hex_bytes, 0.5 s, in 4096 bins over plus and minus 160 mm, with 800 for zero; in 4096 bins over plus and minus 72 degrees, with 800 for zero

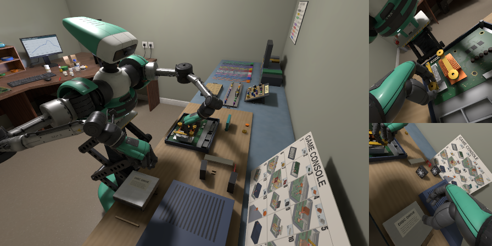R -154 481 456, 0 100 0, 100 0 8, 32, tips 15 23 125, 23 71 126, 6 70 126, -10 40 66, -22 39 60. L 30 565 761, 0 100 -1, 95 0 -32, 18, tips 14 -29 124, 24 -62 125, 6 -62 125, -10 -43 56, -22 -42 51. Base. Camera 644, -1 55 83, 100 1 0

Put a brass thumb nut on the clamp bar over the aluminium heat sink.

800800800800800800AB78008008008008008008008008008008008008008008008058018057FB807314B977F286C80B8047A880480078181280180E80D800800800800800800
